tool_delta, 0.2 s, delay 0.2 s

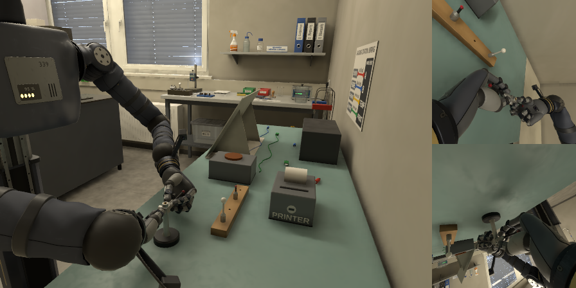R -116 314 495, 33 1 94, -60 77 20, 4, tips 14 37 124, 24 59 126, 6 54 124, -10 42 56, -22 42 51. L -96 315 558, -20 0 -98, -83 -53 18, 4, tips 15 -37 124, 23 -55 125, 6 -57 125, -10 -43 56, -22 -42 50. Camera 1244, 1 29 96, 100 -2 0

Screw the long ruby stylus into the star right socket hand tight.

R501502499500500398506t500498500i500502500m500504500r500500500l500500500 L498498499500500500496t501487496i498507497m500506498r500500500l501501501
